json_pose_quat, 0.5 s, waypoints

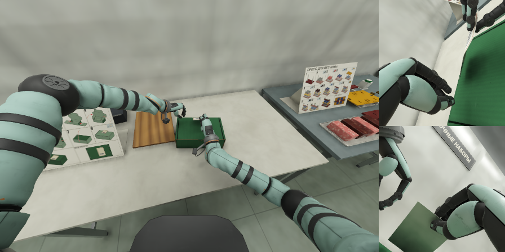R 564 -60 968, 90 18 -40, 41 3 91, 0, tips 13 34 103, 18 43 104, 4 43 104. L 620 39 939, 18 -21 -96, -62 74 -28, 4, tips 13 -31 104, 18 -48 105, 4 -48 105. Base. Head 0 43. Camera 120 0 1410, 67 0 -74, 0 -100 0
{"right": {"position": [0.564, -0.060, 0.968], "rotation": [0.333, 0.548, 0.634, 0.432], "gripper": 0.000, "thumb": [0.013, 0.034, 0.103], "index": [0.018, 0.043, 0.104], "middle": [0.004, 0.043, 0.104]}, "left": {"position": [0.620, 0.039, 0.939], "rotation": [0.047, -0.338, 0.931, -0.132], "gripper": 0.004, "thumb": [0.013, -0.031, 0.104], "index": [0.018, -0.048, 0.105], "middle": [0.004, -0.048, 0.105]}, "base": [0.000, 0.000, 0.000], "head": [-0.002, 0.749]}

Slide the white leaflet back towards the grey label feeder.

{"right": {"position": [0.550, -0.061, 0.931], "rotation": [0.286, 0.571, 0.661, 0.395], "thumb": [0.013, 0.042, 0.100], "index": [0.017, 0.036, 0.102], "middle": [0.003, 0.038, 0.102]}, "left": {"position": [0.621, 0.035, 0.938], "middle": [0.004, -0.047, 0.105]}}
